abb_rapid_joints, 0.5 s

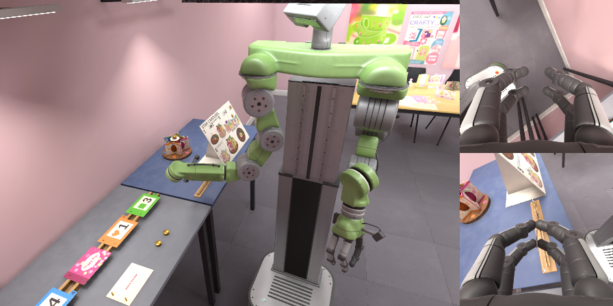R joints 64 -18 38 76 70 142 -31, 30 -526 127, -81 -8 -58, 8 97 -24, 0, tips 18 -7 146, 18 6 146, -18 8 146, -18 -7 147. L joints -4 -52 77 99 129 133 -73, 407 187 247, 33 2 -94, 84 -46 28, 24, tips 19 20 147, 18 -20 146, -18 -20 146, -18 20 146. Torso joints 839. Base. Camera 997 131 952, -76 -38 -53, -42 91 -4
T_ROB_R: MoveAbsJ [63.6,-18.5,38.1,76.0,70.0,142.5,-30.7], vmax, fine, tool0;
T_ROB_R: g_MoveTo 0.0;
T_ROB_R: Set_thumb [18.4,-7.2,145.8];
T_ROB_R: Set_index [18.4,6.0,145.7];
T_ROB_R: Set_middle [-18.4,7.6,146.2];
T_ROB_R: Set_ring [-18.4,-6.6,146.7];
T_ROB_L: MoveAbsJ [-3.8,-51.7,76.7,99.0,128.5,132.8,-73.2], vmax, fine, tool0;
T_ROB_L: g_MoveTo 23.9;
T_ROB_L: Set_thumb [18.5,19.8,146.5];
T_ROB_L: Set_index [18.4,-20.0,146.1];
T_ROB_L: Set_middle [-18.4,-20.0,146.3];
T_ROB_L: Set_ring [-18.4,19.6,146.2];
Set_torso [838.9];
Set_base [0.0,0.0,0.0];

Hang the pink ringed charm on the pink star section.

T_ROB_R: MoveAbsJ [64.8,-27.0,44.6,87.8,74.0,150.0,-32.5], vmax, fine, tool0;
T_ROB_R: Set_thumb [18.3,-5.5,145.1];
T_ROB_R: Set_index [18.4,2.9,144.3];
T_ROB_R: Set_middle [-18.4,3.2,144.2];
T_ROB_R: Set_ring [-18.4,-0.8,144.4];
T_ROB_L: g_MoveTo 24.4;
T_ROB_L: Set_thumb [18.5,20.1,146.6];
T_ROB_L: Set_index [18.4,-20.3,146.2];
T_ROB_L: Set_middle [-18.4,-20.3,146.4];
T_ROB_L: Set_ring [-18.4,20.0,146.3];
Set_base [-0.1,0.0,0.0];
